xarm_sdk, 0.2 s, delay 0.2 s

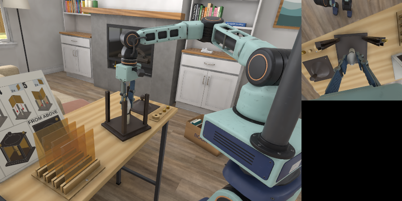R 468 236 921, 1 1 -100, -42 91 0, 33. Base. Camera -228 571 1277, 77 -51 -39, -52 -85 8
arm.set_servo_cartesian([468.1, 235.7, 920.5, 179.8, 0.7, -155.4])
arm.set_gripper_position(201)
base.move(0.0, 0.0, 0.0)

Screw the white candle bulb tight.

arm.set_servo_cartesian([467.8, 234.9, 920.4, 179.8, 0.6, -197.4])
arm.set_gripper_position(177)
base.move(-0.1, 0.1, 0.0)
